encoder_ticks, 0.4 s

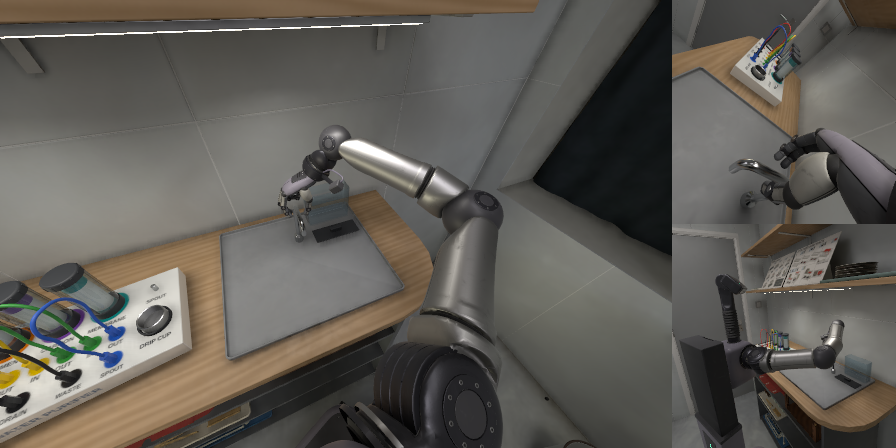R joints 118 75 73 93 -61 -69 -35, 496 -277 1026, 0 1 -100, 63 78 1, 27, tips 13 20 105, 20 59 105, 5 60 105, -8 34 56. Torso joints 735. Base. Head -43 45. Camera 111 -57 1411, 52 -48 -70, -68 -74 0
3390,2897,2882,3104,1352,1264,1644,27,13,20,105,20,59,105,5,60,105,-8,34,56,735,0,0,2048,1564,2556

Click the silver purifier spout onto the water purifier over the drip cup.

3364,2912,2860,3121,1346,1307,1625,14,13,26,105,20,52,105,5,52,105,-8,33,56,735,0,0,2048,1565,2556
